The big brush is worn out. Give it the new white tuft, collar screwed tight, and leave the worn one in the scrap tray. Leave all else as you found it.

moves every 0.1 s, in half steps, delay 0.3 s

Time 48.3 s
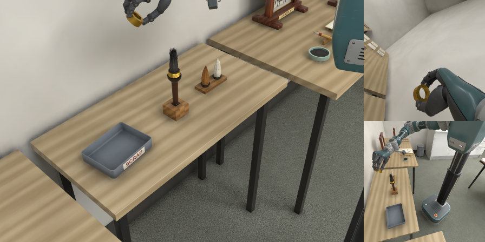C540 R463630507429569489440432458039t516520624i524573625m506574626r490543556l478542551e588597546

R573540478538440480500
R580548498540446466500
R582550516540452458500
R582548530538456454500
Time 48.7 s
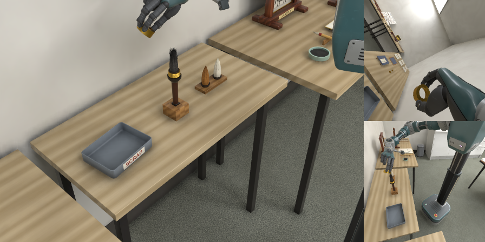C540 R472634498435572474470445422038t516520624i523573625m506574626r490543556l478542551e588598546

R580544540537462450500
R577538550538466448500
R570532551535464453500
R553526536526450470500
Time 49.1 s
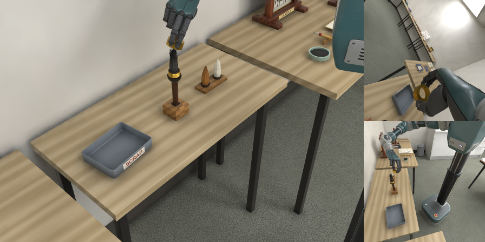C540 R491646503468593481489477403038t516520624i523573625m506574626r490543556l478542551e585590548

R536520516515434484500
R524516504507426493500
R517514497502424498500
R515514495500422500500
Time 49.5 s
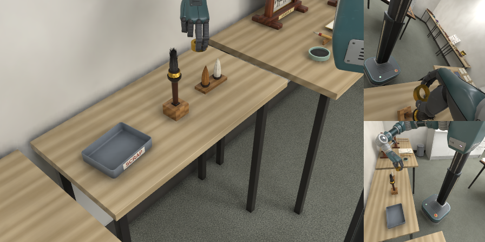C540 R505654513498600498518498402038t516520624i523573625m506574626r490543556l478542551e578588547

R515514495500422500500
R513516494500424500500
R513520494500424500500e462502485
R509524495502424500500t500529491m500484494e466500486
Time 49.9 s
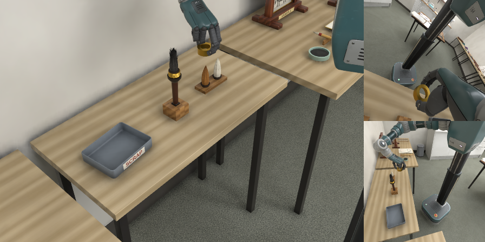C540 R509658514500600499567500426038t516520624i523573625m506574626r490543556l478542551e567591544

R505528497502424500500e466504484
R503532496500424500500e466502484
R501534496500426500500e462486485
R501536496500426500500t502530491i499487497m500483494e468482488
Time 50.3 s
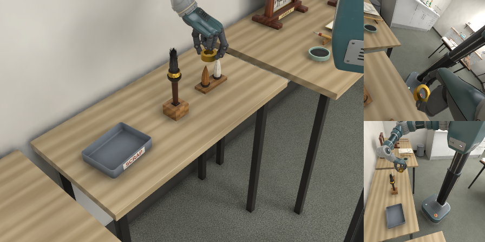C540 R511663513500600500596500474038t515520624i523573625m506574625r490543556l478542551e559592541

R501536496500424500500
R503540496500424500500
R503544496500424500500
R502548498500424500500t502529492
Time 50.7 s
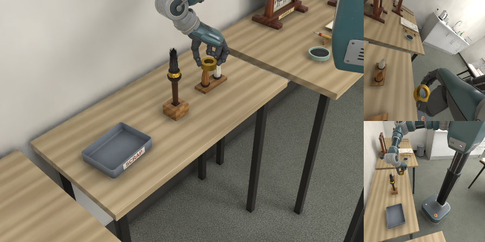C540 R510670513500600500596500529038t514520624i524573625m506574625r490543556l478542551e552590538

R501554496500426500500
R501558494500426500500
R501558496500424502500
R501556496500426502500t503528492i498488497m500484494
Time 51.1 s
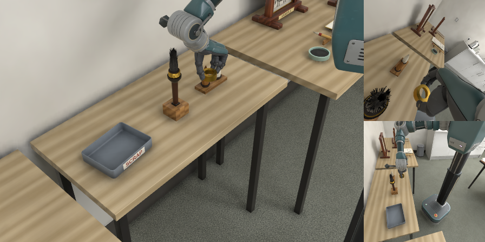C540 R510680513500600500565500576038t514520624i524573625m506574625r490543556l478542551e550592536

R503560496500432500500
R503570496500444500500
R500578498500460502500
R500578498500478502500t502530492
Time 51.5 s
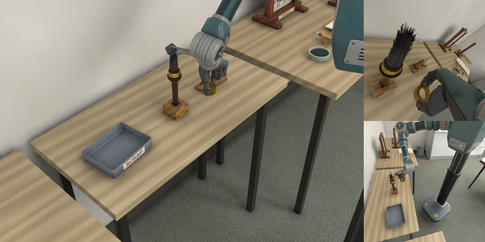C540 R510693513500600500516500599038t514520624i524573625m506574625r490543556l478542551e550595535

R502568498
R502548498
R502530498
R500520498
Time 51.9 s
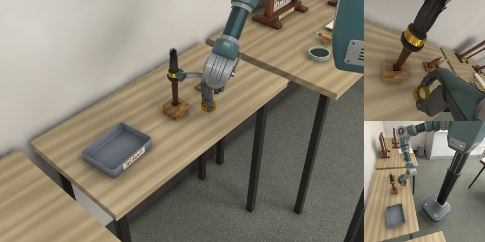C540 R510710513500600500491500600038t515520624i524573625m506574625r490543556l478542551e549602532

R500514498
R500506498
hold
hold
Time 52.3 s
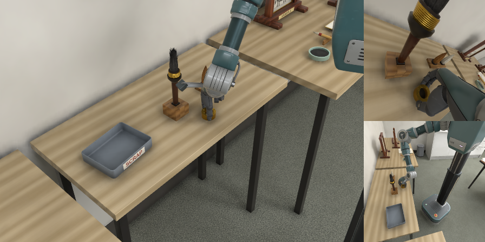C540 R510717513500600500491500600038t514520624i524572625m506574625r490543556l478542551e548607529

Rt501520495i499492498m500489497
R502502498t500505500i500498500m500497500
Rt500499500i500501500m500501500
Rt500499500i500501500m500501500
Rt500499500i500502500m500502500
Rt500498500i500503500m500502500
Rt500493500i500507500m500507500r500499502l500499501
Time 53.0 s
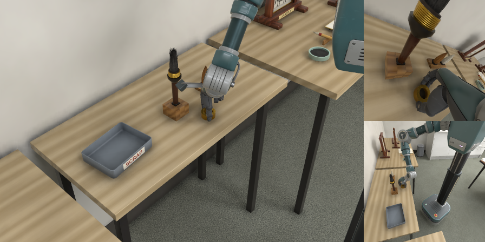C540 R510717513500600500491500600042t514518625i524574625m506575625r490543556l478542551e548607529

Rt501493500i500507500m500507500r500498504l500499504
Rt501496500i500504500m500503500r500499503l500499503
Rr500499506l501499505
R500498498m501500500
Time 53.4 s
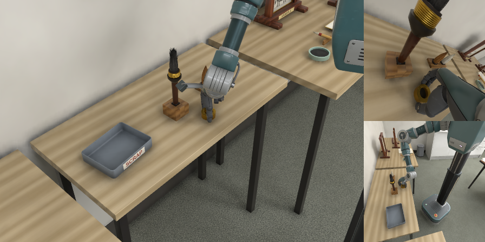C540 R510717513500600500491500600052t514513625i524579625m506581625r490542557l478541552e548607528

R500496498r500499505l501499504
Rt500501500r500500502l500500502
Rr500500502
Rl500500501
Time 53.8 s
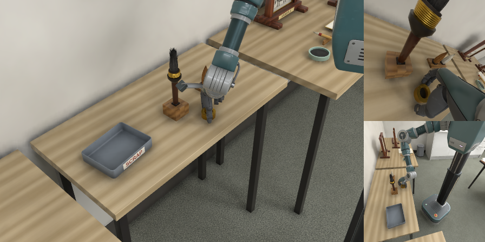C540 R510717513500600500491500600056t515511625i524582625m506582625r490540564l479540557e548607528

hold
R500494498t500501500i500499500m500499500
R500482498t500507499i499496500m500496499r500500499l500500499
R500460498t500502500i499498500m500499500r500500499l501500500
R498432498501504504500t500509499i499495500m500496500r500500498l501500499
R492412497504512515500t500498500i500501500m500500501r500500501l500500501
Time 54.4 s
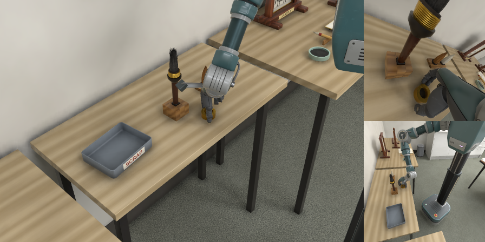C540 R510716513500600500491500600055t515511625i524582625m507582625r490540566l478539560e548607529

R485408493507524532500r500500501
R479408490509534542500
R475408490510538548500
R473410489510538550500
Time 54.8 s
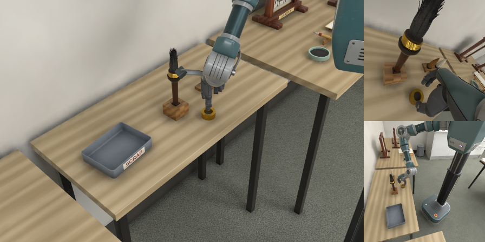C540 R509704513495600501495499600045t515518624i523577625m507579625r490540565l479539559e550600533

R474414487509538552500e494494499
R469426493508536546500e475484492
R457446501508530538500e464480486
R449470511506518525500e462476483
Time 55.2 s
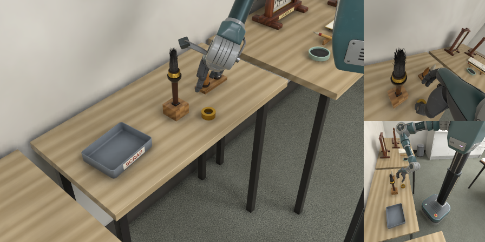C540 R503684512464593512522496598051t515514624i523580625m507580626r490540566l478539560e553597536

R446494519502508511500e472482487
R452504520e481490491
R465504514500500500500e489496494
R480500509
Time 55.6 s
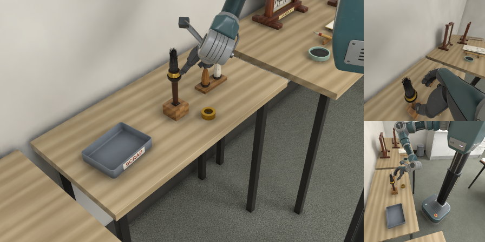C540 R494672513444579526542500591051t515514624i523580625m507580626r490540566l478539560e546593534

hold
hold
hold
hold
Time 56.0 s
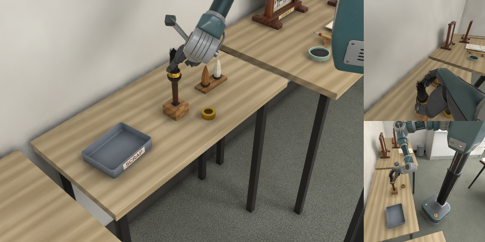C540 R485672516444578526543500590051t515514624i523580625m507580626r490540566l478539560e544591532

hold
hold
R503500496
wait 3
R500500498t500506500i500495500m500494499
Rt500512500i500489500m500488499
Rt500512500i500488500m500488500
Rt500510500i500489500m500489500
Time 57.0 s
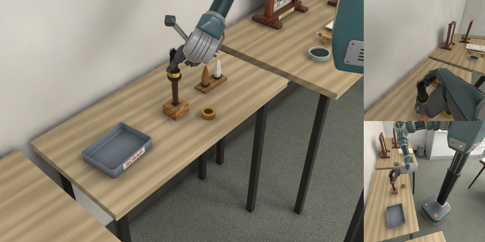C540 R486673516444578526543500590051t515514624i523580625m507580626r490540566l478539560e544592532

Rt500508500i500496500m500495500
Rt500503500i500496500m500496500
R500498498t500500499i500499500m500498500l501500499
Rt500505498i500497499m499496498r500500498l501500498
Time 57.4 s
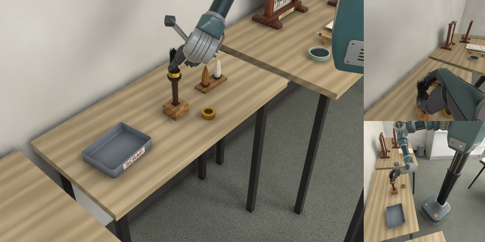C540 R485673516444578526543500590026t515526624i523567625m507566625r490540566l478539560e543592532

Rt501512496i499496498m499494497r500500497l501500497
Rt501513497i499495499r500500497
R501496496i499495499m500494498r500500497l501500497
R501486496i500494499r500500497
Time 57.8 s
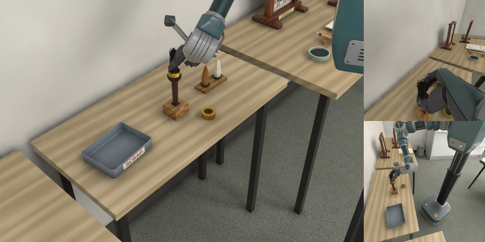C540 R485673516444578526543500590022t515527624i523564625m506564625r490540566l479539559e543592532

R501470496m500493498r500500497l500500498
R495448491r500500497l500500498
R487440481500496500500
R463472457500492500500r500501497l500501498
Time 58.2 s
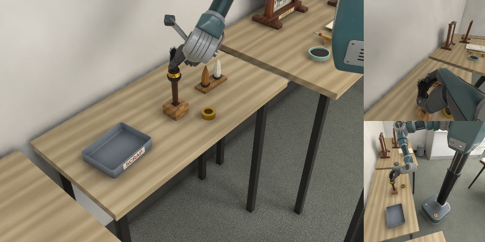C540 R485672516444578526543500590019t515529624i523564625m506564625r490540562l479539556e543591532

R442518435500488500500
R432544421502484500500
R431546421502484500500r499501499l500501499
R434546424500484500500
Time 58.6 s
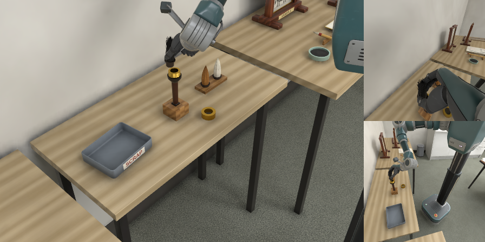C540 R482662512443578525540501591019t515529624i524563625m506563625r491540558l479540553e541587532

R434546424500484502500
R434546424500484502500t500512497r500502499l500501499
R432546421500484500500
R432546423500484500500
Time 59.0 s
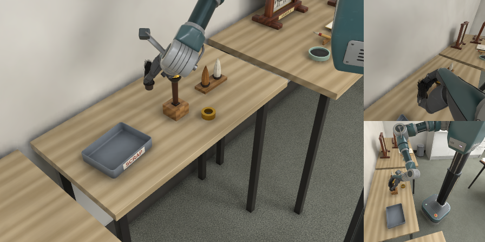C540 R466672496441579519530500595019t515529624i524563625m506563625r490541557l478541552e529595517

R438548426500484500500
R453558443500488500500
R468564462500492500500
R487554481
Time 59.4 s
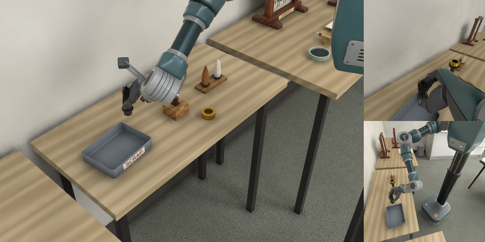C540 R452682479439578512519500598019t515529624i524563625m506563625r490543556l478542551e521603500

R499534494
R502516500
hold
hold
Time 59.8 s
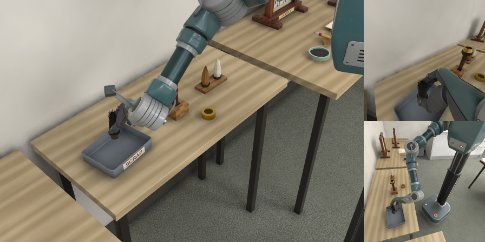C540 R444695470439579508513500599019t515529624i524563625m506563625r490543556l478542551e519611486

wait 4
R500498500
hold
hold
hold
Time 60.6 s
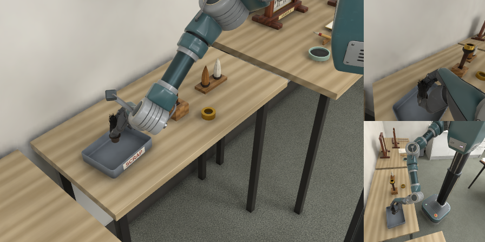C540 R444697470438578508513500599019t515529624i524563625m506563625r490543556l478542551e520612485

R503516496
R503534496
R503546496t501512497i498494498m500493497
R502548498e522544465
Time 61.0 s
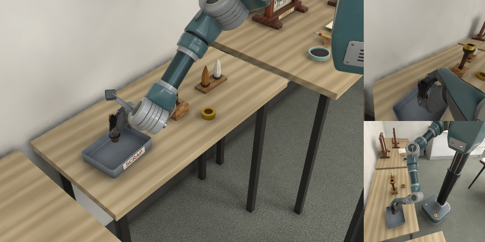C540 R443697471438578508513500599019t515529624i524563625m506563625r490543556l478542551e520612485

R503538496e523540472
R504524499e516526480
R502510498e508510489
hold
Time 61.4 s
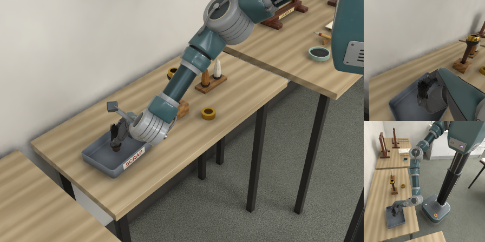C540 R444707470439579508513500599019t515529624i523563625m506563625r490543556l478542551e522619479

R502502498
hold
Rt500509498i500496499m500495499
R502500498t500503500i500499500m500498500
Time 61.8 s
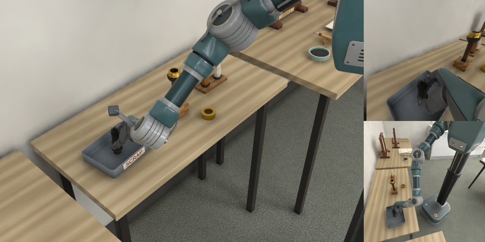C540 R444709471438578508512500599019t515529624i523563625m506563625r490543556l478542551e524622476

R502498498t500499500i500501500m500501500
Ri500501500m500501500
Rt500499500i500502500m500502500
Rt500498500i500503500m500503500
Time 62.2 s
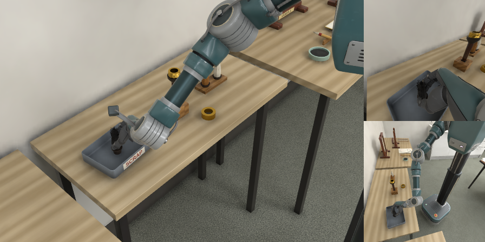C540 R444709471438578508512500599021t515527624i523563625m506563625r490543556l478542551e524622476

Rt500494500i500506500m500507500r500499501l500499501
Rt500489500i500511500m500512500r500499502l500500503
Rt500488500i500513500m500513500r500498506l500499504
Rm500509500r500499504l501498506
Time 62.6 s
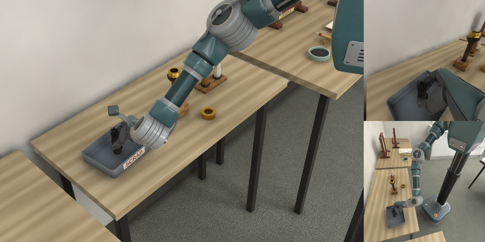C540 R444709471438578508513500599026t515525624i523567625m506566625r490543556l478542551e524622477

Rr500499506
Ri500502500r500499505l500500502
Rm500501500r500499503l500500502
R505496497r500500502
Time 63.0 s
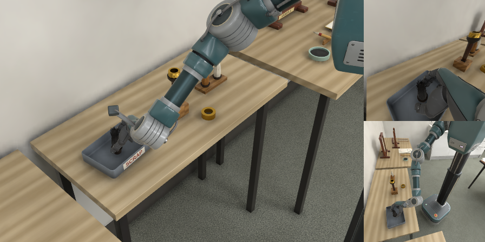C540 R444709471438578508513500599052t515513624i523580625m507580625r490541561l478540557e524622477

R511490498e505502515
R525476494l501499501e502488537
R546460494e492468557
R566454503500504502500e496462572
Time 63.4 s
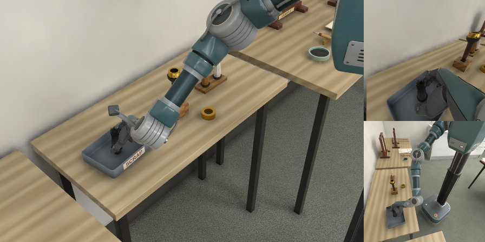C540 R444708470438578508512500599054t515512624i523581625m507581625r490540566l478540559e524622477

R585458523500508500500
R594472543500514500500
R594486557500520500500e521482565
R590496564500524500500e521482556
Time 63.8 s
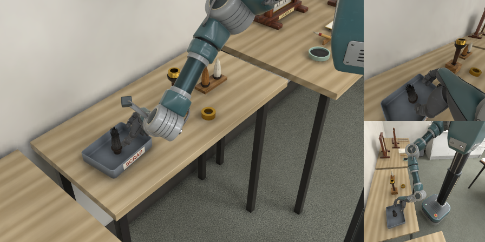C540 R455701471438578509514500599054t515512624i523581625m507581625r490540566l479539560e524617488

R590498568502524500500e529488558
R592500569502524500500
R589498570500524500500
R585498572500524500500
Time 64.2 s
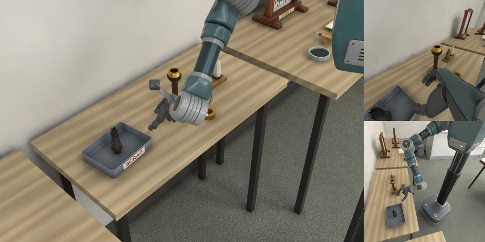C540 R474698484440578517528501596054t515512624i523581625m507581625r490540566l479539560e528613503

R583498573500524498500
R580498575502524498500
R575498580502524500500
R571498583502526500500
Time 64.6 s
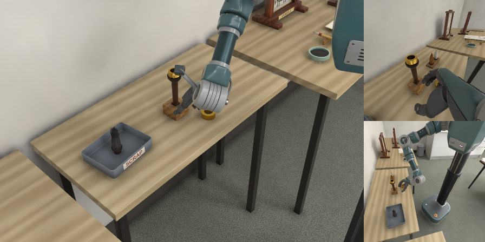C540 R493698500444578527544501590054t515512624i523581625m507581625r490540566l479539560e537612516

R568498585500526500500
R564498586500526500500
R562498590500526500500
R559498591500526500500
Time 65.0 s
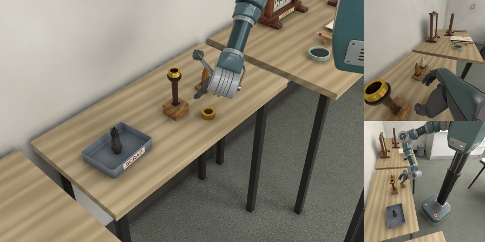C540 R509698518450578537560500580054t515512624i523581625m507581625r490540566l479539560e549610528

R559498591500524500500
R550508584502522500500
R534526571502518500500
R516534547500510500500
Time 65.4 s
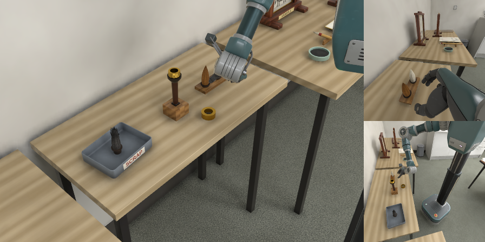C540 R522698538457578546574501568054t515512624i523581625m507581625r490540566l479539560e561605537

R502530525
R499518508e487508492
R498506500
hold
